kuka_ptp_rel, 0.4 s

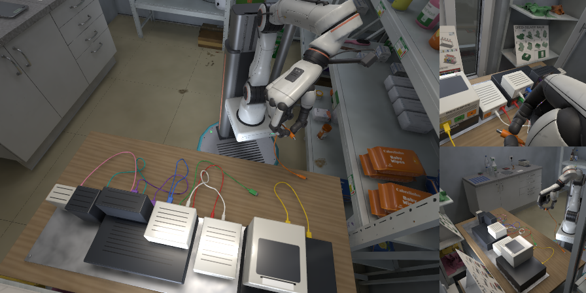R joints 3 -12 85 -60 96 50, 535 -125 328, 33 8 -94, 20 -98 -1, 0, tips 25 53 155, 26 77 158, 9 65 89, -15 61 79, -32 60 72. Torso joints 284. Base. Camera 854 -434 810, -54 18 -82, 24 97 5

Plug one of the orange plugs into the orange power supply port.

PTP_REL {A1 1.79, A2 0.05, A3 9.46, A4 -7.34, A5 -2.43, A6 12.75}
